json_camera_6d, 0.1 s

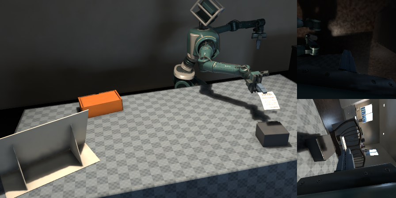R 594 -34 1457, 19 59 -78, -6 -79 -61, 0. L 936 -444 2432, 6 90 44, 99 0 -13, 0. Base. Camera 853, -6 -90 -44
{"right": {"position": [0.594, -0.034, 1.457], "rotation": [0.980, -0.163, 0.112, -0.062, -0.790, -0.610], "gripper": 0.000}, "left": {"position": [0.936, -0.444, 2.432], "rotation": [0.112, -0.446, 0.888, 0.992, -0.004, -0.127], "gripper": 0.000}, "base": [0.000, 0.000, 0.000]}

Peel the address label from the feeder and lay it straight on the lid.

{"right": {"position": [0.593, -0.051, 1.449], "rotation": [0.980, -0.163, 0.111, -0.062, -0.788, -0.612], "gripper": 0.000}, "left": {"position": [0.935, -0.461, 2.423], "rotation": [0.112, -0.446, 0.888, 0.992, -0.004, -0.127], "gripper": 0.000}, "base": [0.000, 0.000, 0.000]}
